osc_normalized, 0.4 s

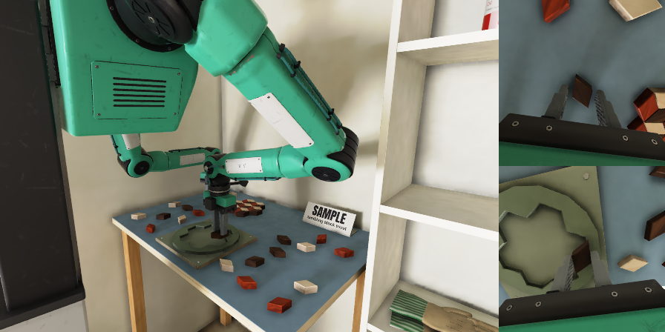R 333 90 71, 0 0 -100, 12 -99 0, 28. L 546 495 28, 0 0 -100, 48 -88 0, 42. Camera -94 -607 452, 60 77 -21, 79 -62 0

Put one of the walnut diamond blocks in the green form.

[-0.012, 0.015, -0.004, 0.003, 0.000, 0.010, 1.00, 0.000, -0.003, 0.001, 0.000, 0.000, 0.000, 0.23]
